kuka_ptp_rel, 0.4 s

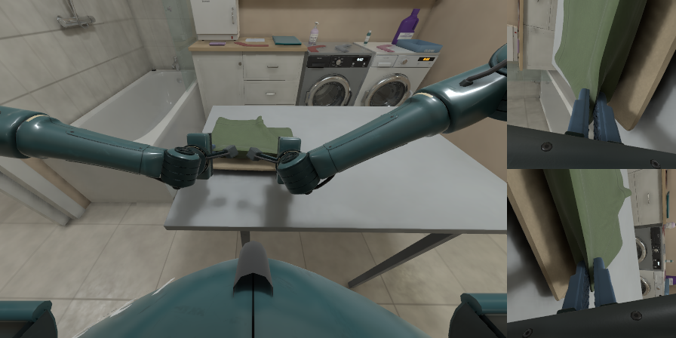R joints 111 23 -125 125 -149 80 33, 502 -86 870, 87 -2 -50, 50 -3 87, 8. L joints 104 39 -119 127 -158 74 17, 518 128 873, 87 -3 -49, -49 2 -87, 7. Torso joints 265. Base. Head 0 45. Camera 111 0 1196, 71 0 -71, 0 -100 0

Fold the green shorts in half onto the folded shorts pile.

R: PTP_REL {A1 0.04, A2 -0.13, A3 -0.30, A4 0.15, A5 -0.14, A6 0.05, A7 0.39}
R: GRIP(7.1)
L: PTP_REL {A1 -0.19, A2 -0.06, A3 -0.07, A4 0.08, A5 -0.23, A6 0.16, A7 0.16}
L: GRIP(4.6)
